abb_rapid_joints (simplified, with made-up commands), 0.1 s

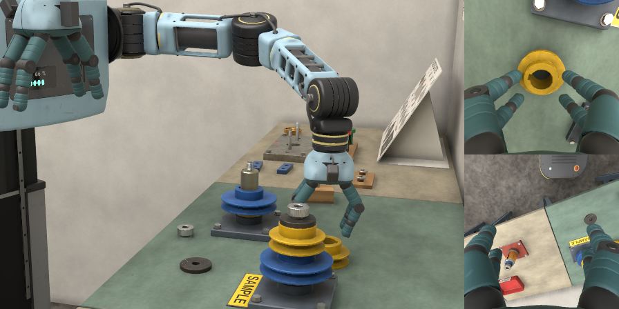R joints -14 132 39 123 -46 82 140, 355 -207 1172, 0 0 -100, 0 100 0, 112, tips 19 -66 131, 19 66 131, -19 66 131, -19 -66 131. L joints 91 26 -108 64 -81 74 -113, 585 178 925, 0 0 -100, -86 -50 0, 50, tips 18 34 131, 19 -33 131, -19 -33 131, -19 33 130. Torso joints 739. Base. Camera 1060 -793 1302, -55 80 -23, 82 57 1
T_ROB_R: MoveAbsJ [-14.2,132.4,39.3,122.6,-45.7,82.4,139.8], v10, fine, tool0;
T_ROB_R: g_MoveTo 111.7;
T_ROB_R: Set_thumb [18.6,-65.8,131.2];
T_ROB_R: Set_index [18.6,65.7,131.2];
T_ROB_R: Set_middle [-18.6,65.7,131.2];
T_ROB_R: Set_ring [-18.6,-65.7,131.2];
T_ROB_L: MoveAbsJ [91.2,25.9,-108.2,63.8,-81.1,74.3,-113.1], v10, fine, tool0;
T_ROB_L: g_MoveTo 50.1;
T_ROB_L: Set_thumb [18.3,33.6,131.0];
T_ROB_L: Set_index [18.6,-32.8,130.7];
T_ROB_L: Set_middle [-18.6,-32.7,131.1];
T_ROB_L: Set_ring [-18.6,32.7,130.4];
Set_torso [738.6];
Set_base [0.0,0.0,0.0];

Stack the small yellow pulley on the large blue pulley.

T_ROB_L: MoveAbsJ [89.1,25.0,-108.9,62.1,-81.5,72.2,-113.9], v100, fine, tool0;
T_ROB_L: g_MoveTo 50.9;
T_ROB_L: Set_thumb [18.3,34.3,130.9];
T_ROB_L: Set_index [18.6,-34.1,130.7];
T_ROB_L: Set_middle [-18.6,-34.0,131.1];
T_ROB_L: Set_ring [-18.6,33.9,131.4];
